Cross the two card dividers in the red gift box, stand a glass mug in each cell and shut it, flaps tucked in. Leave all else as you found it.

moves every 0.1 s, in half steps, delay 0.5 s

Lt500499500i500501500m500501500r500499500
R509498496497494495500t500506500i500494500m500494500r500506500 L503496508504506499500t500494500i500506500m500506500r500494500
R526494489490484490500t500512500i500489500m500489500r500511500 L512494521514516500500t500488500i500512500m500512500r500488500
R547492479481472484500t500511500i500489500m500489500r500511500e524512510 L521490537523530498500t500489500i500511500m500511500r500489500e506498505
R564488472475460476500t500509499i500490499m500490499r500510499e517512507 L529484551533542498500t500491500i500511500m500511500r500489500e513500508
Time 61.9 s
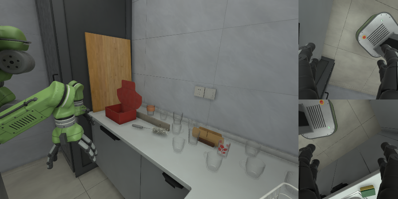C515 R435587361503600506597496522126t518426647i518574647m482574647r482426647e368554328 L398601446507600498455501411126t518574647i518426647m482426647r482574647e327564418

R577480467469452470500t500506500i500489500m500489500r500511500 L536478560542548500500t500494500i500511500m500511500r500489500
R589470466462446468500t500505500i500489500m500489500r500511500 L542470566548554498500t500495500i500511500m500511500r500489500
R594464467457442467500t500505500i500488500m500488500r500512500 L547462570552558500500t500495500i500511500m500511500r500489500
R594454470455444468500t500507500i500489500m500489500r500511500 L552454569554558503500t500493500i500511500m500511500r500489500
R591444477452446468500t500508500i500489500m500489500r500511500 L555448564556554507500t500492500i500511500m500511500r500489500
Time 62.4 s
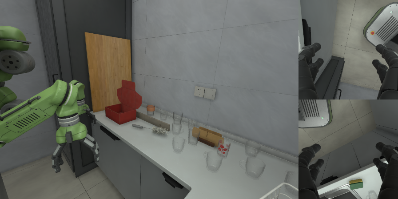C515 R442586357512599497592490538108t518438647i518562647m482562647r482438647e371555329 L401599452508599510441512420107t518562647i518438647m482438647r482562647e329563419

R588434482450446467500t500508500i500488500m500488500r500512500 L557438560557552508500t500492500i500511500m500511500r500488500
R582426488446450469500t500509500i500488500m500488500r500512500 L559430556559552510500t500491500i500512500m500512500r500488500
R577418494444452469500t500509500i500488500m500488500r500512500 L560424553561548513500t500491500i500512500m500512500r500488500e516498506
R570410502442454470500t500509500i500488500m500488500r500512500e517516510 L561416547562544515500t500492500i500512500m500512500r500488500e507494503
R563404506439458470500t500511500i500488500m500488500r500512500 L561408545565542515500t500489500i500513500m500513500r500487500
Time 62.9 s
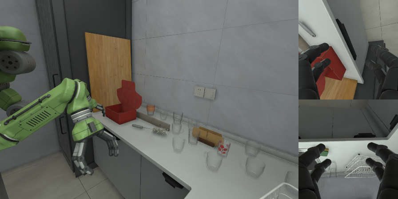C515 R468576348546586477557491582081t518448647i518545647m482545647r482455647e377557332 L414589472521586546411536472081t518552647i518455647m482455647r482545647e334565421

R555400512436460469500t500512500i500494500m500494500r500506500 L561404540567538518500t500488500i500513500m500513500r500487500
R549396517436462469500t500512500i500495500m500495500r500506500 L559398534568534520500t500488500i500506500m500506500r500494500
R538394522434468469500t500512500i500497500m500497500r500503500 L555398529569530522500t500487500i500505500m500505500r500495500
R530392528432472467500t500507498i500487496m500487496r500513496 L552396524571526523500t500496499i500503499m500503499r500497499
R522394534431474468500t500502500i500499500m500499500r500501500 L548396520572522525500t500492497i500515495m500515495r500486495
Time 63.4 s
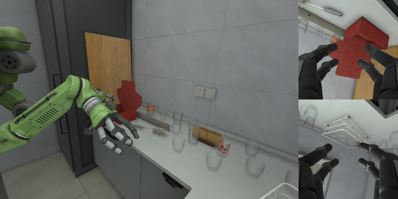C515 R489557346575558469520524595052t518461647i518529647m482529647r482471647e382559335 L430570486537560571407525527053t518539647i518471647m482471647r482529647e339565423

R517396537431478468500t500501500 L546396516573518527500t500496500i500501500m500501500r500499500
R509400543431480468500t500501501e504494502 L545398512574512528500
R501406546430484467500e500490500 L543404506573510527500t500498501
R495410548428488465500r500499500 L541410503573508527500
R493418552427490466500 L539414499573504529500
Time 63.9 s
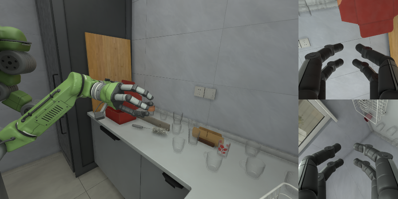C515 R502528351595516474506573568024t518479646i518518646m482518646r482482646e386560337 L447542496553520583420478556023t518522647i518482647m482482647r482517647e348565426

R489424554428494465500 L540422494574500531500
R486430556432498463500 L540430491574498531500
R480436558432500460500 L540438487573496529500
R473438556436504455500 L537444483573496527500
R468438552438508448500 L535448477575494525500
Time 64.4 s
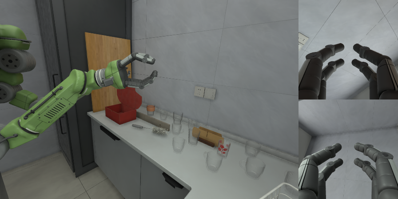C515 R505498365596473494527596505024t518480647i518520647m482520647r482480647e388558338 L461512498563477574442423526017t518517646i518484647m482484647r482516647e356562429

R466442549442510446500 L532452472574492521500
R466452546445512443500 L530458466574492518500
R468462545448514444500 L528466463575490515500
R470472544449518443500e566540520 L528478460576490514500e527520517
R471480543451520442500 L527488459578490513500
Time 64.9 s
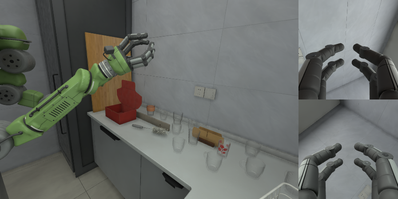C515 R500479381580444519558565450024t518480647i518520647m482520647r482480647e391556339 L473494494571452552467413465017t518517646i518484647m482484647r482516647e364558434

R479494542449522443500 L525498455577490511500
R490510544446522445500 L528510453575490513500
R504530544446524448500 L531526454575492513500
R514542544444524449500 L534540454576494514500
R521552539442522450500 L534554454576496514500
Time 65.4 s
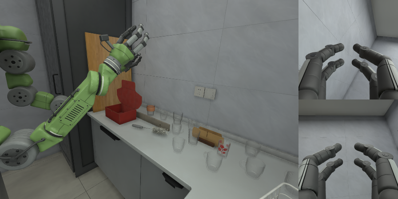C515 R492469394553426541566505425024t518480647i518520647m482520647r482480647e404565344 L482486485576440523484448416017t518517646i518484647m482484647r482516647e373561440

R524560534442522450500 L531564454577498511500
R526568526444520449500 L525570455576500510500
R526574519444516449500 L520576456577504509500
R524576510444512446500 L517582458577508509500
R526580501444508446500e531470488 L512584462576510507500
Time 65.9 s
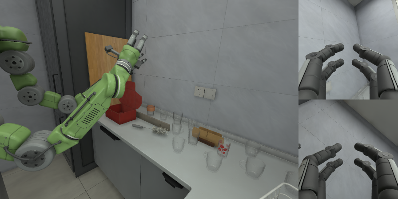C515 R491474407528433568534440427024t518480647i518520647m482520647r482480647e417567345 L491491472583446487495516401017t518517646i518484647m482484647r482516647e380562446

R523584494444506446500 L504584468577514504500
R518584484445502443500 L496582471576518503500
R516588474445496443500 L491584477574522501500
R513586466445492443500 L488578484575526498500
R511584460447490442500 L483574493573530499500
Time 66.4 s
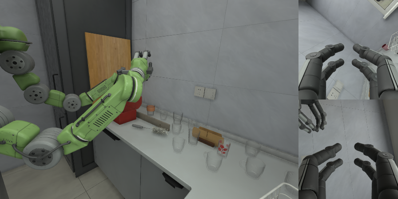C515 R499497415516468594478406472024t518480647i518520647m482520647r482480647e427562343 L499515458586479454489582443017t518516646i518484647m482484647r482516647e384561450

R510582451448486444500 L477568502570532499500
R507582444446480445500 L474562511571534496500
R506578437447478447500 L471556521568538496500
R506574429446474448500 L468548530566540497500
R507570424447470449500 L466538539566542497500
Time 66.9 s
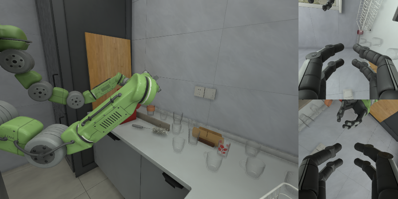C515 R504522409508512599431429514024t518480647i518520647m482520647r482480647e433557339 L497539451575519437486598513017t518516646i518484647m482484647r482516647e388556453

R505564418446468452500e509488496 L465530547565546498500e534478520
R503560412446466455500 L463522556562548500500
R503550414449466460500 L460512565560548501500
R503540422455468468500 L454500570560552504500
R499532437464474477500 L451496569552550507500
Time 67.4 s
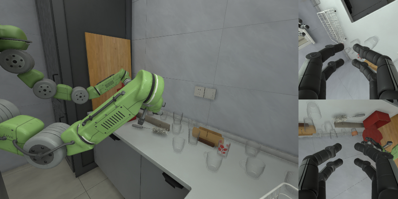C515 R506543393507550587405477520024t518480647i518520647m482520647r482480647e437554335 L490555456557554438502574567017t518516646i518484647m482484647r482516647e393550457

R498522452473482483500 L454490562544544510500
R497512472485490489500 L466490542530530508500
R497502490494496495500e497492500 L484494516
Re498490501 L494498502504502502500
hold
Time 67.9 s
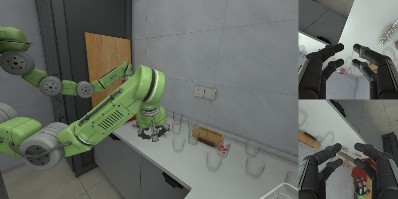C515 R509561368511582556403522486024t518480647i518520647m482520647r482480647e438552332 L478561475531587461545523586017t518516646i518484647m482484647r482516647e400541462

hold
hold
R497496500
R494494499 L495496496
hold
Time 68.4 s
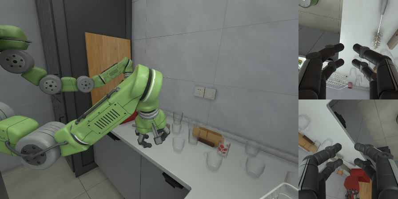C515 R509563363513587548406527477024t518480647i518520647m482520647r482480647e436551332 L473560483521594472559511580017t518516646i518484647m482484647r482516647e400533462

hold
hold
L496498501500502500500
L488496511506508501500
L481494518512514504500
L485494513510510503500
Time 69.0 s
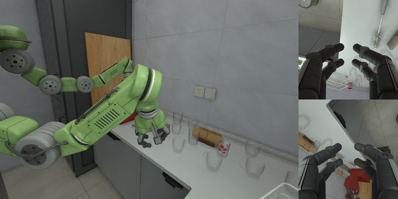C515 R508563363513587548406527477024t518480647i518520647m482520647r482480647e436551332 L473560483520594473559510580017t518516646i518484647m482484647r482516647e400533462

hold
hold
hold
hold
B503499500
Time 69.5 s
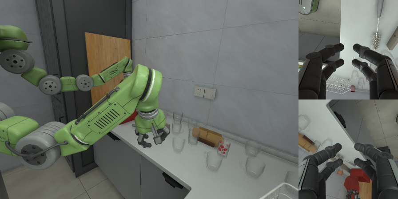C515 R509563363513587548406527478024t518480647i518520647m482520647r482480647e436551332 L470559485517596476564507577017t518516646i518484647m482484647r482516647e400531462

B508498499
B514497498
B520495497
R503502500 B525494497
B530493497
B534491496
B538490495
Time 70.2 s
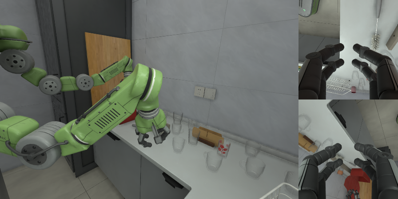C515 R509562363513586548406527478024t518480647i518520647m482520647r482480647e437551332 L471559486517596477564507576017t518516646i518484647m482484647r482516647e401530462

B542490494
B546489494
B548488494
B549488494
B550487494
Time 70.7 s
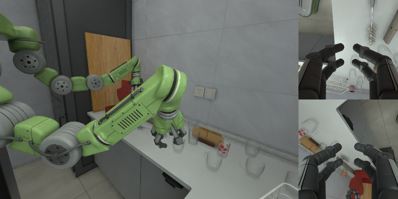C515 R525563363514587548406527479024t518480647i518520647m482520647r482480647e452551332 L488559486517596477565507575017t518516646i518484647m482484647r482516647e417530463

B552487494
B552487494
B551488493
B549488493
B547488494
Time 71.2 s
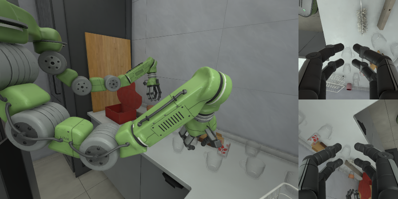C515 R550563362515587548405526481024t518480647i518520647m482520647r482480647e476551333 L516559486516596476567507574017t518516646i518484647m482484647r482516647e445530465

B544489495
B541490495
B538491495
B534491496
B529493496
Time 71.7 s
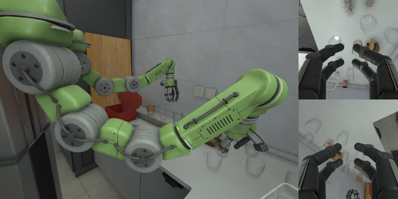C515 R578563360516587547405526483024t518480647i518520647m482520647r482480647e504551333 L548559485515596476569507572017t518516646i518484647m482484647r482516647e476530465

B523494497
B518496498
B512497499
B507498499
hold
